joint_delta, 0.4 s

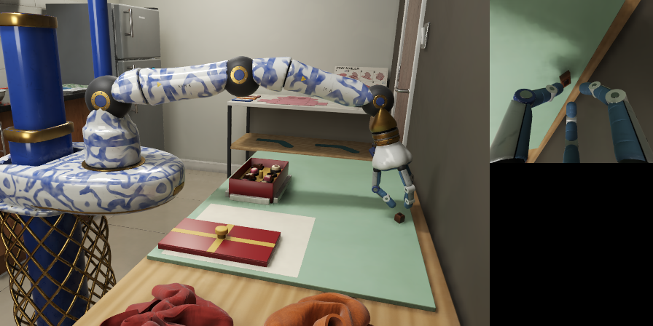R joints -13 73 -10 31 5 57 14, 788 112 65, 33 -3 -94, 94 -7 33, 30, tips 0 -23 147, 20 12 147, -20 12 146. Torso joints 506. Base. Camera 673 -863 424, -27 92 -29, 96 29 2

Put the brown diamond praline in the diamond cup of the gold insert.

R499500500512500484500501t500499500i500500500m500500500 B500500500
